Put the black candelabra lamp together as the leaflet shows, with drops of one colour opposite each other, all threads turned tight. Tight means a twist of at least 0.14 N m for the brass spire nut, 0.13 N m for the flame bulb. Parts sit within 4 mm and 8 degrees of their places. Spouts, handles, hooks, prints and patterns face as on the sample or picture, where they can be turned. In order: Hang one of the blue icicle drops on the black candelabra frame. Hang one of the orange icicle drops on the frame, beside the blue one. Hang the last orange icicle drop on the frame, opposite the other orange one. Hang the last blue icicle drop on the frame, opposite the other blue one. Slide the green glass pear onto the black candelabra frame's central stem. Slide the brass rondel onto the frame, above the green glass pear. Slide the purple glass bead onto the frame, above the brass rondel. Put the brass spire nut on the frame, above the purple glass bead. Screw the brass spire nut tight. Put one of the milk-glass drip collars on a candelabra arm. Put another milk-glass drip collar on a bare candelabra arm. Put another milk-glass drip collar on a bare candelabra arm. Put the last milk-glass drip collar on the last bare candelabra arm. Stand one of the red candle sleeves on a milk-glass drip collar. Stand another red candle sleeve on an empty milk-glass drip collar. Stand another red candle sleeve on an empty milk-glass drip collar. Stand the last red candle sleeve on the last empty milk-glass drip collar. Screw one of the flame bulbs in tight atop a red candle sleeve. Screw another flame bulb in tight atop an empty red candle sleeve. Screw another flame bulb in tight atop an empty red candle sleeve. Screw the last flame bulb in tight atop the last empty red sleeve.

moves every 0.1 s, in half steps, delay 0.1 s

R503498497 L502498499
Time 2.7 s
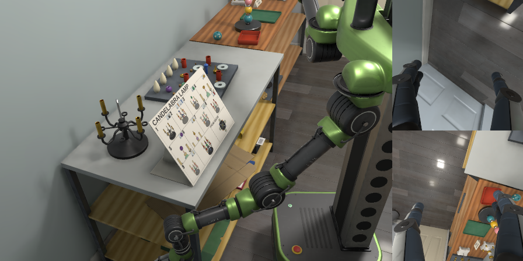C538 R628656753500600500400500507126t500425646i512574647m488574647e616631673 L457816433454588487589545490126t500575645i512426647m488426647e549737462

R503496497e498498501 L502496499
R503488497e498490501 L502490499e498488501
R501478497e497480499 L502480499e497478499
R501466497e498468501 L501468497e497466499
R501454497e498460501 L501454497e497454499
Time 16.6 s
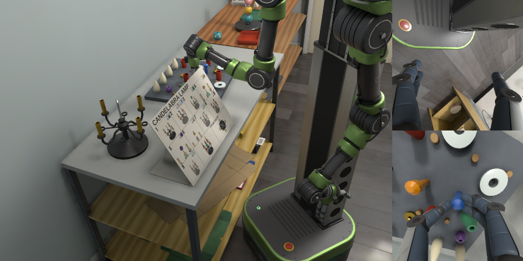C538 R485738655500600500513500401016t500482645i512515647m488515647e560702596 L627808499535592517583461540126t500575645i512426647m488426647e641697507

hold
R502494499 L502496499
R502480499e500482500 L502482499e500482500
R502462499e500464500 L500464500e500464500
R500446500e500450500 L500448500e502450499
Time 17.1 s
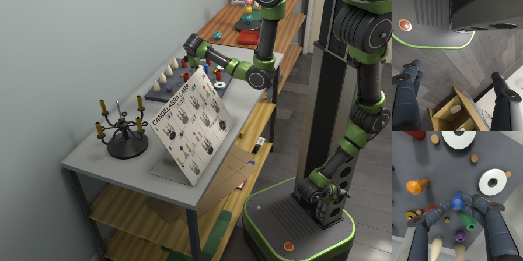C538 R485736655500600500513500401016t500482645i512515647m488515647e560702596 L627807499535592517583461540126t500575645i512426647m488426647e642697507

R500442500e498446501 L500442500e503446501
R500444500e500446500 L502446499e500446500
R502458499e502454499 L502460499e495456498
hold
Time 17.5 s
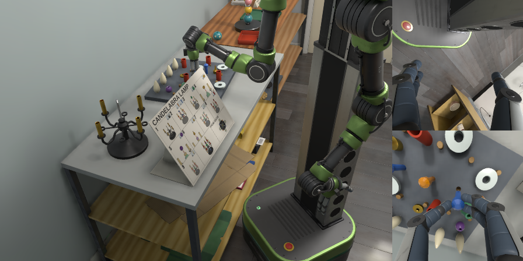C538 R485727655500600500513500401016t500482645i512515647m488515647e559694596 L627797499535592517583461539126t500575645i512426647m488426647e642688507

hold
hold
hold
R501464497
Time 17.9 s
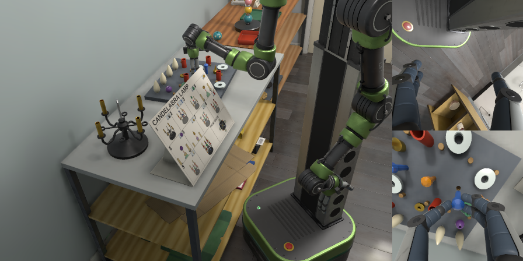C538 R485725655500600500513500401016t500482645i512515647m488515647e560690596 L627796499535592517583461539126t500575645i512426647m488426647e641685507

R498430494
R487396484
R474384470500498500500
R455394450500486500500
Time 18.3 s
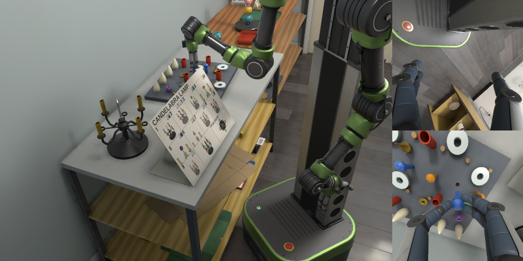C538 R483714654500600500513500401016t500482645i512515647m488515647e557690597 L627796499535592517583461540126t500575645i512426647m488426647e641685507

R439412435500470500500
R423440418500460500500
R414460406500456500500
R406476399500454500500
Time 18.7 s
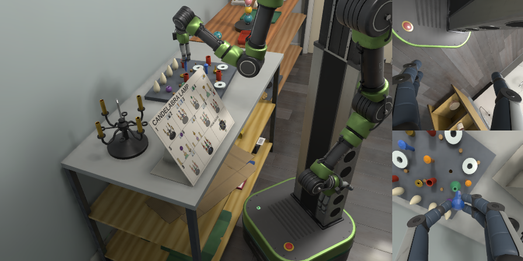C538 R473700643500600500529500404016t500482645i512515647m488515647e549688600 L627796499535592517583461540126t500575645i512426647m488426647e641685507

R403484396500454500500
R402490394500456500500
R402490394500456500500
R402490394499456503500
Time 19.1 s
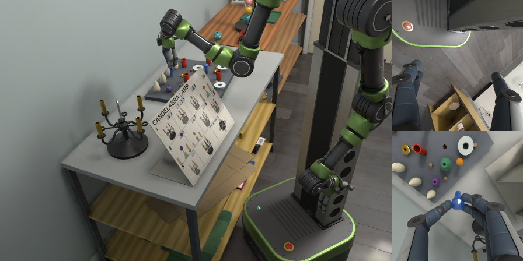C538 R456698626500600501553501415016t500482645i512515647m488515647e540686598 L627796499535592517583461539126t500575645i512426647m488426647e641685507

R402490394499456503500
R402490394499458503500
R404488393498458501500
R402488394498456501500
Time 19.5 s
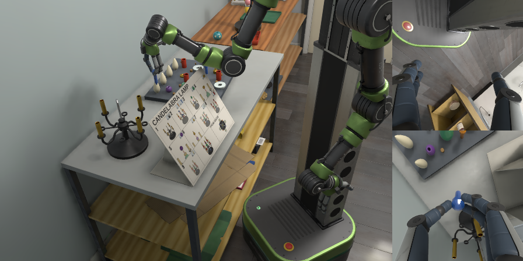C538 R442697611500600501570501429016t500482645i512515647m488515647e530683594 L627796499535592517583461539126t500575645i512426647m488426647e641685507

R402488394499456503500
R402490394499456503500
R405490395499456503500
R403490396501456502500
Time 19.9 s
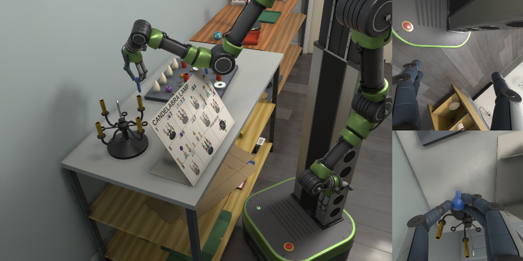C538 R423695591500600501587501451016t500482645i512515647m488515647e518677589 L627796499535592517583461539126t500575645i512426647m488426647e641685507

R403488396499458503500
R402488394499458503500
R403488396499458503500
R403490396499456503500
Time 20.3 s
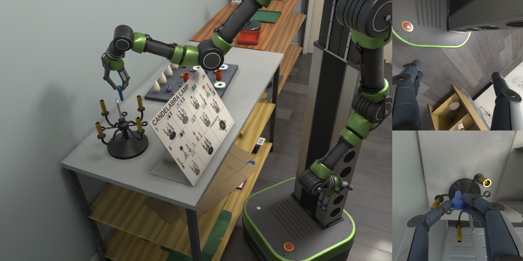C538 R406694573500600501597501474016t500482645i512515647m488515647e506668583 L627796499535592517583461539126t500575645i512426647m488426647e642685507

R405492400499458503500
R419502413499464503500
R439512435499472503500
R466514460
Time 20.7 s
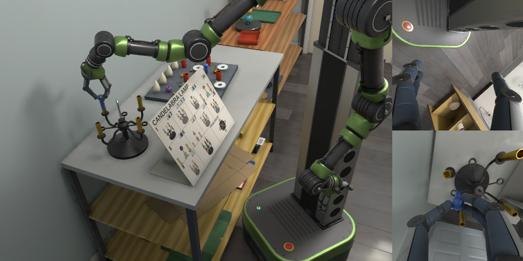C538 R391694557499600501600501497016t500482645i512515647m488515647e493654576 L627796499535592517583461539126t500575645i512426647m488426647e642685507

R484508483499492503500
hold
hold
R503498501500500500500
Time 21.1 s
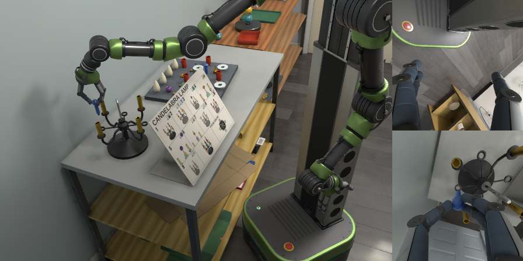C538 R387695553498600500600502502016t500482645i512515647m488515647e490648574 L627796499535592517583461539126t500575645i512426647m488426647e642685507

hold
R503498501
R503502501 L500504500
R503516501e498516501 L500518500e499518498
R503534501e498534501 L500536500e499536498
R503550501e498550501 L502552499e497552499
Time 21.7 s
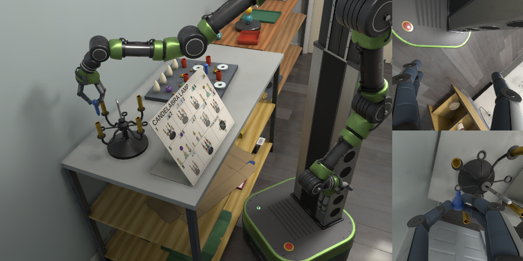C538 R387696553498600501600502502016t500482645i512515647m488515647e490649574 L627797499535592517583461539126t500575645i512426647m488426647e641685507

R503554501e500554500 L502556499e497556499
R503550501e498552501 L503554501e500554500
R503538501e497542499 L503540501e503544501
hold
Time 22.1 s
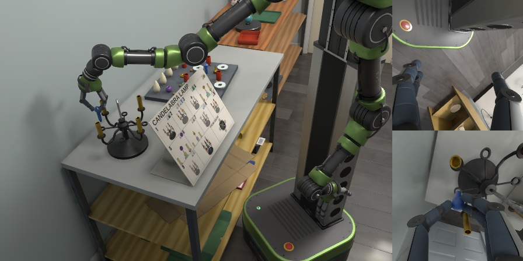C538 R387705553499600501600501502016t500482645i512515647m488515647e490657574 L627806499535592517583461539126t500575645i512426647m488426647e641694507

hold
hold
hold
hold
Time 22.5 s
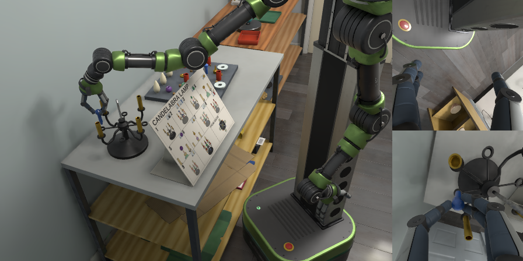C538 R388708553499600501600501502016t500482645i512515647m488515647e490661574 L627808499535592517583461539126t500575645i512426647m488426647e642697507

R502502495 L500500500
R501504491
R502506488
R502506488497498499500
R501508491
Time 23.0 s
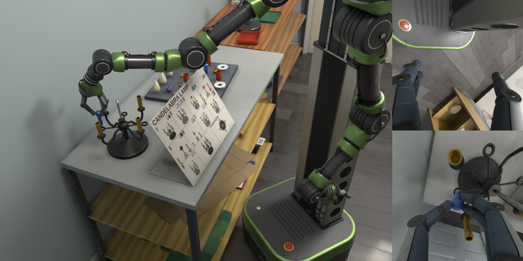C538 R387709552499600500600501502016t500482645i512515647m488515647e489660573 L627808499535592517583461540126t500575645i512426647m488426647e642697507

R501512493
R500516496
R501520497
R502532499
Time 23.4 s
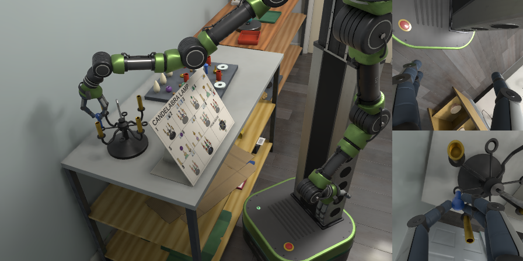C538 R387711551499600499600501503016t500482645i512515647m488515647e489659573 L627808499535592517583461539126t500575645i512426647m488426647e642697507

R504546500
R504556500
R503560501
R503550501
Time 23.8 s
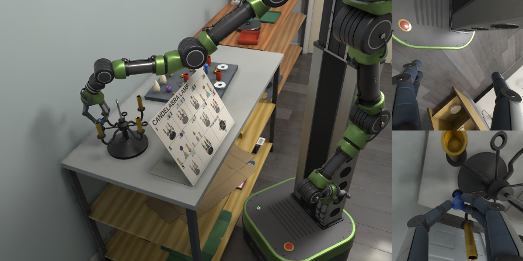C538 R387719551499600499600501503016t500482645i512515647m488515647e489660573 L627808499535592517583461539126t500575645i512426647m488426647e642697507

R503536501
R503520501
hold
hold
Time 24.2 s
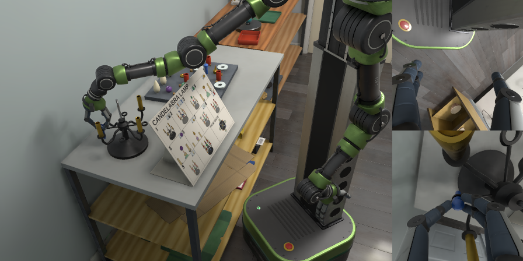C538 R387725551499600499600501503016t500482645i512515647m488515647e489659573 L627808499535592517583461539126t500575645i512426647m488426647e642697507

hold
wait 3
R504496500
Rt500507498i500492497m500492497
hold
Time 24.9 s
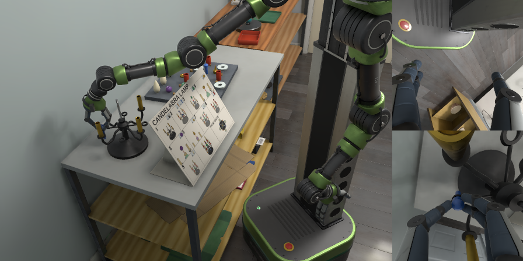C538 R387725551499600499600501503016t500482645i512515647m488515647e489659573 L627808499535592517583461539126t500575645i512426647m488426647e642697507

hold
Rt500506498i500494498m500494498
Rt500502499i500498499m500498499
Rt500499500i500501500m500501500
Rt500498500i500503500m500503500
Rt500497500i500504500m500504500
Rt500496500i500504500m500504500
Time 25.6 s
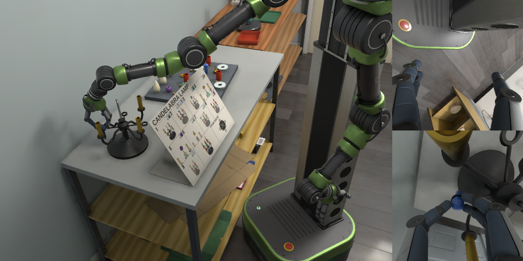C538 R387725551499600499600501503019t500480645i512516647m488516647e489659573 L627808499535592517583461539126t500575645i512426647m488426647e642697507

Rt500495500i500507500m500508500
Rt500497500i500506500
hold
Rm500502500
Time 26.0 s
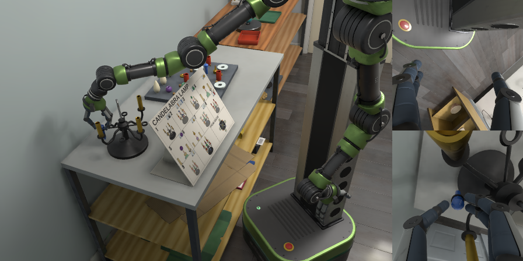C538 R387725551499600499600501503031t500475645i512522647m488523647e489659573 L627808499535592517583461539126t500575645i512426647m488426647e642697507

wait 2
R503494501 L502496499
R503480501e499480498 L502482499e498484501
R503462501e499462498 L502464499e500466500
R502444499e499448498 L501448502e500450500
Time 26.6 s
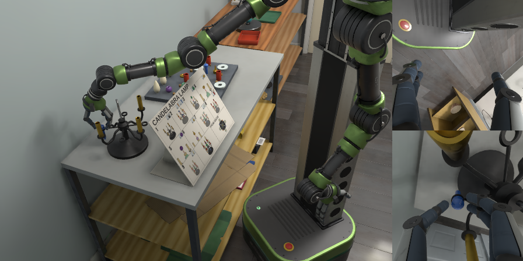C538 R387725551499600499600501503033t500475645i512524647m488524647e489659573 L627807499535592517583461539126t500575645i512426647m488426647e642697507

R502440499e499444498 L501442502e502446499
R504444500e499444498 L500446500e499448498
R504458500e497448499 L502460499e492456497
hold
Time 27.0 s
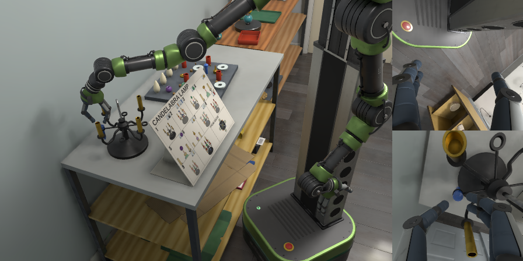C538 R387716551499600499600501503033t500475645i512524647m488524647e489650573 L627798499535592517583461539126t500575645i512426647m488426647e642688507

hold
hold
hold
hold
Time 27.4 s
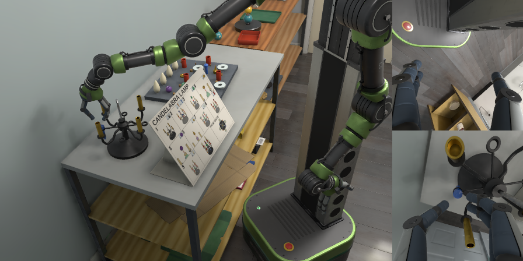C538 R387713551499600499600501503033t500475645i512524647m488524647e489646573 L627796499535592517583461539126t500575645i512426647m488426647e641685507

R503464501501500502500t500493500i500506500m500506500
R505430502
R510394509501502502500
R521378519
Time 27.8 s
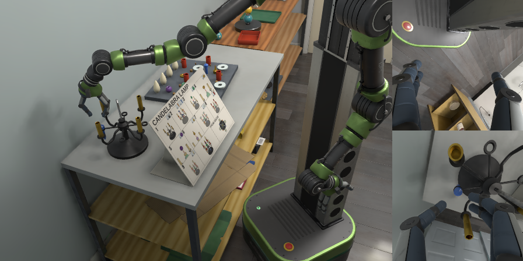C538 R387707551498600500600502503043t500469645i512529647m488529647e490648573 L627796499535592517583461539126t500575645i512426647m488426647e642685507

R536380537500506500500
R549392553500512500500
R563420571499524498500
R573446584499536498500
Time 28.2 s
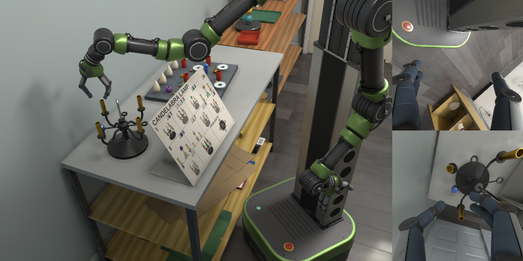C538 R392690556498600500600502500045t500468645i512530647m488530647e493653575 L627796499535592517583461539126t500575645i512426647m488426647e642685507

R582476595499542498500
R590496603501544497500
R592512608501544497500
R594522608501542497500
